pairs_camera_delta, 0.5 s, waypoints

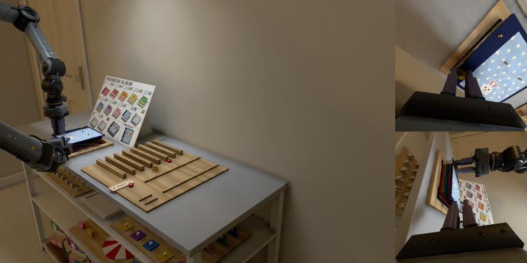R -530 44 1286, -9 -29 95, -7 -95 -29, 13. L -632 -2 1456, 0 94 34, 97 7 -22, 22. Base. Camera 555, -1 -94 -34

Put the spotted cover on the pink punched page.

R: position x=+1 y=-1 z=+0 | L: position x=+4 y=-1 z=+2 rotation rx=+0.4 ry=+27.2 rz=+9.2 grip=-4
